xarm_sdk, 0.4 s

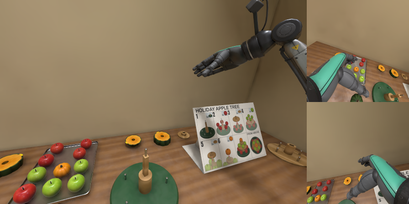R 519 -352 448, 33 71 -62, 92 -40 2, 96, tips 15 -12 123, 21 106 124, 4 106 125, -13 107 122, -28 104 102. L 431 222 385, 26 -72 -65, -90 -43 11, 96, tips 15 12 123, 21 -106 124, 4 -106 125, -13 -107 122, -28 -104 102. Base. Head -20 13. Camera 148 -33 480, 88 -33 -33, -34 -94 4
right.set_servo_cartesian([519.0, -351.7, 448.0, 178.1, -51.4, 67.8])
right.set_gripper_position(850)
right.move_thumb(14.9, -12.0, 123.1)
right.move_index(21.1, 105.6, 124.2)
right.move_middle(3.9, 106.3, 125.3)
right.move_ring(-12.5, 106.7, 121.6)
right.move_little(-28.1, 104.4, 102.2)
left.set_servo_cartesian([431.1, 221.7, 384.6, 170.5, -48.8, -57.5])
left.set_gripper_position(850)
left.move_thumb(15.0, 12.0, 123.1)
left.move_index(21.1, -105.6, 124.2)
left.move_middle(4.0, -106.2, 125.3)
left.move_ring(-12.6, -106.9, 121.5)
left.move_little(-28.1, -104.4, 102.2)
base.move(0.0, 0.0, 0.0)
head.move(-19.9, 12.6)

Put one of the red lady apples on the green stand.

right.set_servo_cartesian([516.8, -350.2, 449.5, 177.8, -51.4, 67.9])
left.set_servo_cartesian([429.0, 223.2, 385.2, 170.5, -49.0, -57.5])
base.move(33.9, -37.1, 0.4)
